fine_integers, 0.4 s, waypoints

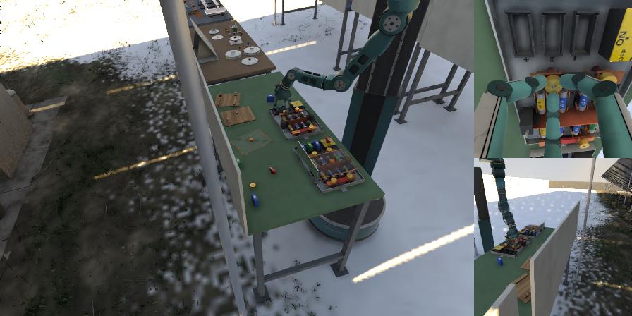R 69 -461 908, -3 11 -99, -26 96 12, 21, tips 0 -19 152, 17 10 152, -16 9 152. Base. Camera 1405 71 1890, -60 -41 -69, -50 86 -9
6872,-46072,90837,4105,-30960,-1817,2082,0,-1860,15214,1665,961,15184,-1586,916,15227,0,0,0

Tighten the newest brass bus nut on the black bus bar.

6899,-45950,90891,16330,-26009,-1609,3312,0,-2679,15228,2216,1291,15184,-2278,1269,15227,-4,0,-2
